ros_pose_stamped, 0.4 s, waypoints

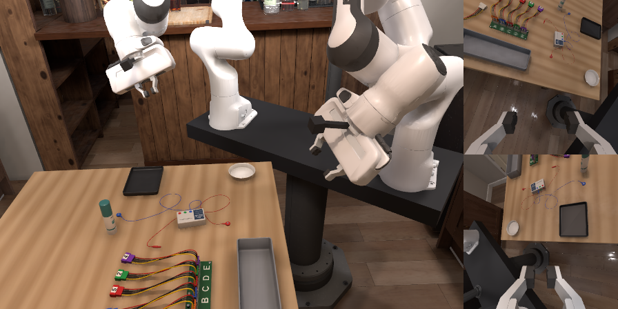R 491 -290 234, 22 61 -76, 59 -71 -39, 14. L 527 277 217, 35 -52 -78, -62 -75 23, 60. Camera 1172 545 673, -66 -52 -54, -60 80 -4
right_pose: {position: {x: 0.4912, y: -0.2896, z: 0.2340}, orientation: {x: -0.901, y: -0.264, z: -0.202, w: 0.278}}
right_gripper: {position: 0.0143}
left_pose: {position: {x: 0.5268, y: 0.2770, z: 0.2168}, orientation: {x: 0.899, y: -0.283, z: 0.259, w: 0.209}}
left_gripper: {position: 0.0600}

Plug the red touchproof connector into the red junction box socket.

right_pose: {position: {x: 0.5796, y: -0.2075, z: 0.1880}, orientation: {x: -0.850, y: -0.464, z: -0.187, w: 0.168}}
left_pose: {position: {x: 0.5409, y: 0.2294, z: 0.1823}, orientation: {x: 0.900, y: -0.303, z: 0.260, w: 0.178}}
